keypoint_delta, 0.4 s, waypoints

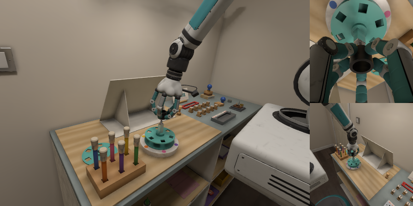R 51 255 561, -18 98 -2, -87 -16 -46, 30, tips 0 -23 146, 22 -7 146, 13 18 146, -13 18 146, -22 -8 147. Base. Camera 420, 3 35 94, 100 -8 0

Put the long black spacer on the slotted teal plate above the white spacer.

R500508500486497493512502506t500513493i479509488m488482489r512483489l520507489 B500500500
